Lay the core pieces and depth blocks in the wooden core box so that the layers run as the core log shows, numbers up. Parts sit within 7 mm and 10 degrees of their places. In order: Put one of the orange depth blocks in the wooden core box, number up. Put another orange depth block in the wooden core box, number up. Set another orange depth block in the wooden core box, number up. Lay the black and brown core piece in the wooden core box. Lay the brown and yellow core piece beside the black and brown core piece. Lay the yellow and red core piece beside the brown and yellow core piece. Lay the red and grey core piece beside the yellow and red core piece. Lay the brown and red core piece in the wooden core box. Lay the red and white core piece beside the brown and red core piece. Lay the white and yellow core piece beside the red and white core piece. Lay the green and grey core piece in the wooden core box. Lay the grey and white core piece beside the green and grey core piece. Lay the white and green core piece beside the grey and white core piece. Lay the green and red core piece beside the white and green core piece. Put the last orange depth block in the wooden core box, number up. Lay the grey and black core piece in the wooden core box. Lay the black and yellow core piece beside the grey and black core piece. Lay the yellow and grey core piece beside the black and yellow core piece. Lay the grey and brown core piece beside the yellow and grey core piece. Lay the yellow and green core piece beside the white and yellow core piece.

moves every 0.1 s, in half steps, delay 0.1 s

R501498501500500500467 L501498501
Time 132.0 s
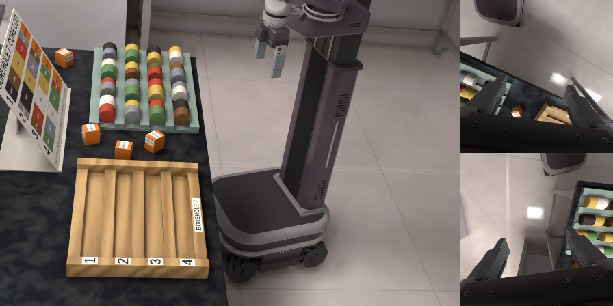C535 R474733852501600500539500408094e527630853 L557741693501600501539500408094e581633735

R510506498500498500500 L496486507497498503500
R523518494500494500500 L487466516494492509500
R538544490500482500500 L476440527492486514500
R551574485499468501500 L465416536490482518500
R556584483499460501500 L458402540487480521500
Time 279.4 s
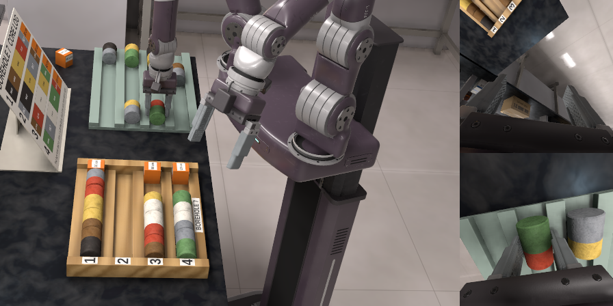C535 R484798708500600500401500488047e491671703 L518697525473592473570500429094e580621587

hold
hold
R501480499
R501458499
R496430493500498500500
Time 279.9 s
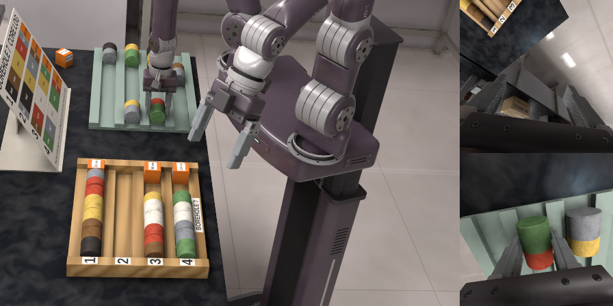C535 R484795708500600500401500488047e491670703 L517697526473592473570500429094e580621587

R486414486500492500500
R463430464500478500500
R440456444499466499500
R433476431499464499500
R433486428499464501500
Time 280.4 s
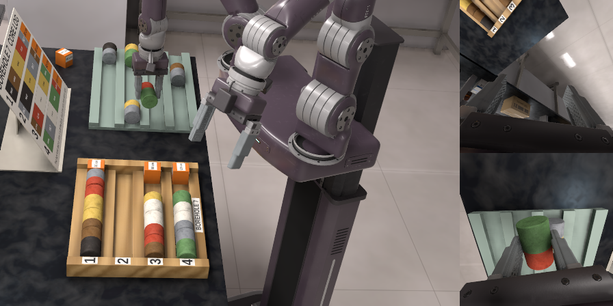C535 R475779699500600500405501470047e484653697 L518697526473592473570500429094e580621587

R437490421499464501500
R447492406500466500500
R461492391500476500500
R489492383500500500500
R519494384500524500500
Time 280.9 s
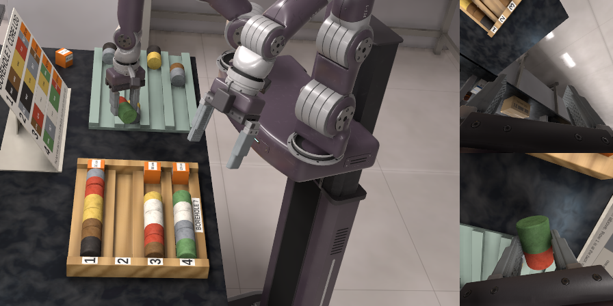C535 R462778674500600500416500446047e474652676 L517697525473592473570500429094e580621587

R540494405500532500500
R549492425500530500500e540496436 Le499500501
R556492432499530501500e563496444 Le499500499
R577494427497532500500
R588494421499534499500
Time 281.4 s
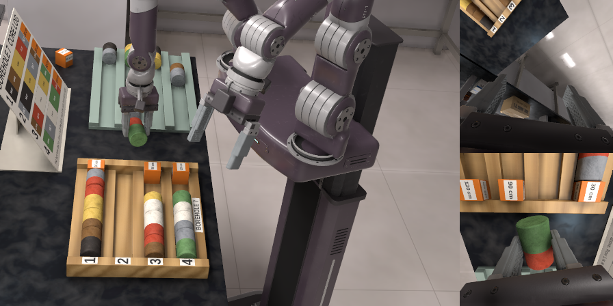C535 R476778650499600501404500472047e481651654 L517697525473592473570500429094e580621587

R595496420499532499500
R595500420497526497500
R593506420497514497500
R580510427
R555516447497496497500
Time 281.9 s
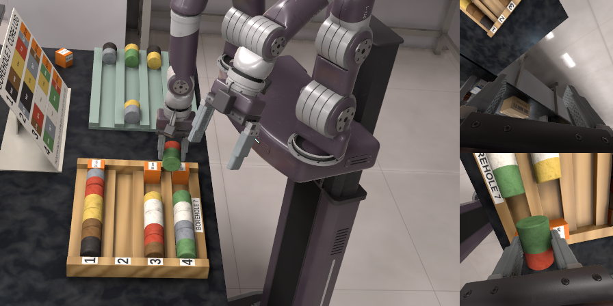C535 R501780629499600502400499494047e504652636 L518697525473592473570500429094e580621587

R529518470497492497500
R511510489497494500500
hold
R500498500
hold
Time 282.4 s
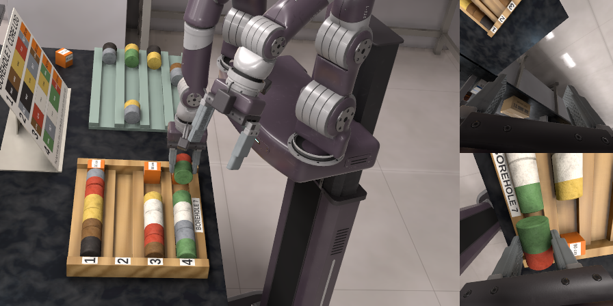C535 R506783624500600500401500490047e511656631 L518697525473592473570500429094e580621587

R501502501
R501512501501498499500
R501526504
R500542503
R501550501
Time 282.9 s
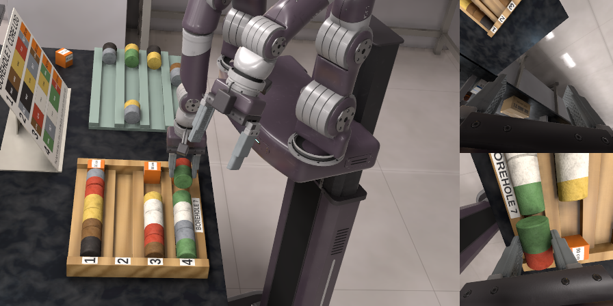C535 R506788624500600501401501489047e511659630 L518697525473592473570500429094e580621587

R501546501
R501534501
R501520501
R501508501
hold
